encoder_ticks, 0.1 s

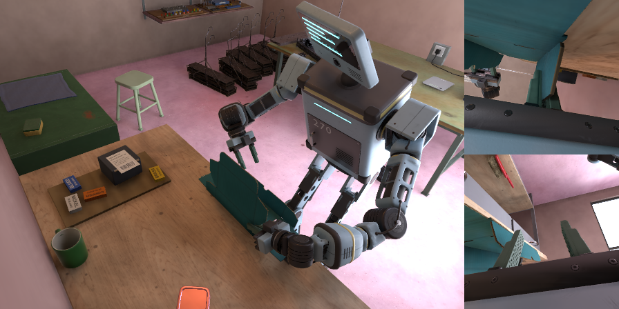R joints 51 35 -20 121 81 -97 143, 416 -147 939, 0 64 -76, -100 0 0, 60. L joints 81 25 -47 60 114 -73 103, 623 97 943, 0 -91 -40, 100 -1 2, 2. Torso joints 431. Base. Camera 1120 537 1772, -51 -58 -63, -78 63 5
2629,2445,1822,3425,2973,950,3676,60,2971,2338,1509,2728,3348,1215,3222,2,431,0,0,2048

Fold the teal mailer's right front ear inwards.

2631,2440,1812,3372,2959,962,3629,60,2966,2334,1507,2725,3348,1215,3222,0,431,0,0,2048
